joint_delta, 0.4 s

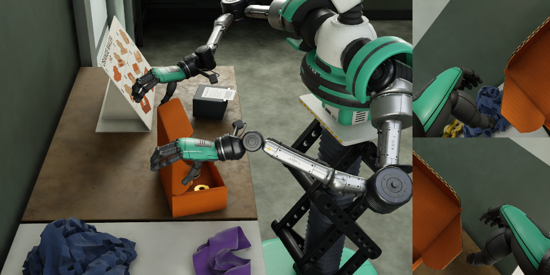R joints 73 66 -84 123 4 -48 78, 556 -176 208, 59 4 -80, 78 20 59, 76, tips 15 1 124, 21 92 126, 4 92 125, -13 93 122, -28 93 108. L joints 32 49 -32 113 25 -39 29, 590 176 210, 58 -13 -81, -75 32 -58, 76, tips 15 -1 124, 21 -92 125, 4 -92 125, -13 -93 122, -27 -94 108. Torso joints 331. Base. Camera 853 1193 1011, -27 -78 -56, -95 33 1

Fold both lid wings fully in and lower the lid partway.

R418464475519179377628501t500500500i500500500m500500500r500500500l500500500 L329389595541165600576501t500500500i500500500m500500500r500500500l500500500 B500500500
